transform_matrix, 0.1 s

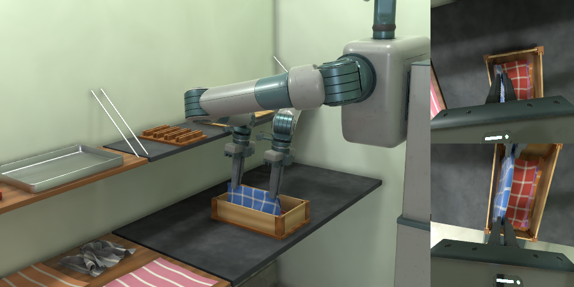R 415 38 136, 10 9 -99, -1 -100 -10, 9. L 588 37 136, 10 10 -99, 0 -100 -10, 9. Base. Camera -551 1476 816, 63 -73 -27, -77 -64 -4
right matrix: 0.995 -0.005 0.104 0.415 -0.015 -0.995 0.095 0.038 0.103 -0.096 -0.990 0.136; gripper: 0.009
left matrix: 0.995 -0.004 0.100 0.588 -0.014 -0.995 0.097 0.037 0.099 -0.098 -0.990 0.136; gripper: 0.009
base: 0.000 0.000 0.000

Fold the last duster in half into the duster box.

right matrix: 0.995 -0.005 0.103 0.415 -0.018 -0.992 0.123 0.018 0.102 -0.125 -0.987 0.117; gripper: 0.004
left matrix: 0.995 -0.004 0.103 0.588 -0.017 -0.992 0.128 0.017 0.102 -0.129 -0.986 0.118; gripper: 0.004
